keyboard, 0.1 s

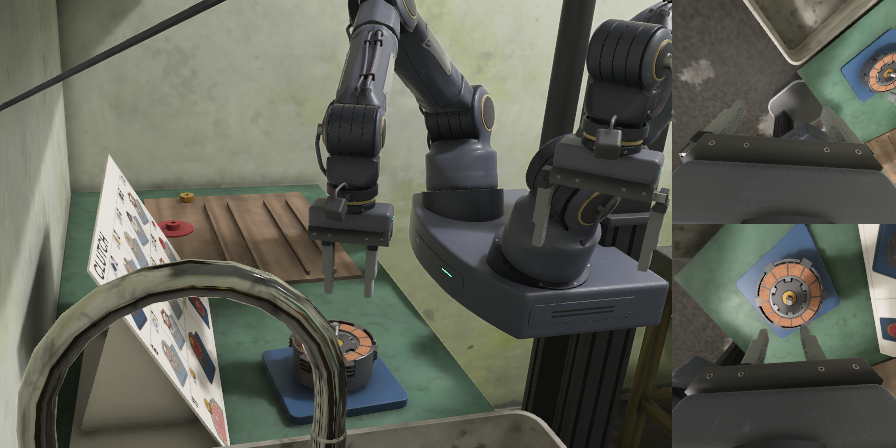R 46 470 959, 3 100 -1, -98 3 19, 46. L 319 331 812, 0 100 0, -88 0 48, 110. Base. Camera 611, 2 37 93, 100 -6 0

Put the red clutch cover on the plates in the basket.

R> a14 f1 w19 z3
